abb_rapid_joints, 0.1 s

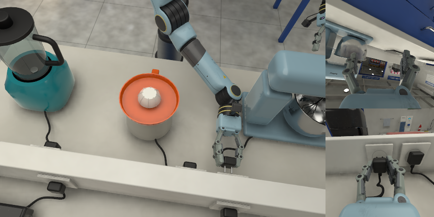R joints 30 -6 42 -109 -51 -67, 669 -345 81, 71 -71 -2, -71 -71 1, 35. L joints 12 20 90 55 -56 -27, 592 257 99, 68 -48 -55, 43 87 -23, 104. Torso joints 555. Camera 705 -648 739, -38 34 -86, 61 79 5
T_ROB_R: MoveAbsJ [30.1,-5.5,41.8,-109.0,-51.3,-67.3], vmax, fine, tool0;
T_ROB_R: g_MoveTo 35.3;
T_ROB_L: MoveAbsJ [12.4,19.6,90.0,55.0,-56.1,-27.0], vmax, fine, tool0;
T_ROB_L: g_MoveTo 104.0;
Set_torso [555.0];

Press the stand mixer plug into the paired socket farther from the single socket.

T_ROB_R: MoveAbsJ [31.1,-5.1,40.2,-109.5,-51.1,-66.3], vmax, fine, tool0;
T_ROB_R: g_MoveTo 19.6;
